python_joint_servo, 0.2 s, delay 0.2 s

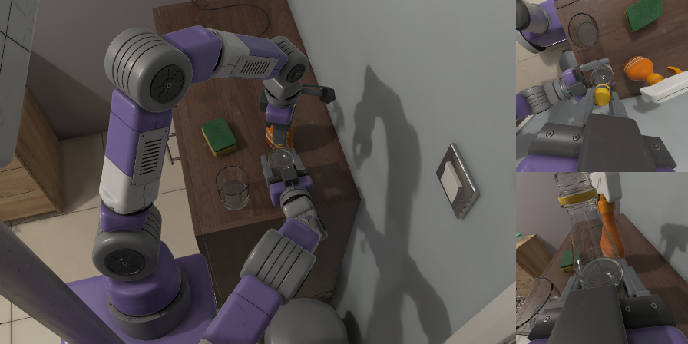R joints -44 89 -6 75 -59 -51 21, 364 412 92, -2 97 -23, 100 3 0, 61. L joints -7 14 -39 109 -11 51 129, 365 394 231, 0 0 -100, 46 89 0, 31. Torso joints 254. Camera 185 -251 1204, 9 50 -86, 97 -23 -2
right.servo_j([-0.762, 1.549, -0.099, 1.311, -1.034, -0.899, 0.359])
right.gripper.move(0.061)
left.servo_j([-0.130, 0.245, -0.683, 1.899, -0.190, 0.881, 2.248])
left.gripper.move(0.031)
torso.move(0.254)

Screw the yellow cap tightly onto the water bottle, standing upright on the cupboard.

right.servo_j([-0.763, 1.548, -0.099, 1.312, -1.034, -0.897, 0.358])
right.gripper.move(0.057)
left.servo_j([-0.116, 0.260, -0.682, 1.908, -0.179, 0.856, 2.236])
left.gripper.move(0.024)
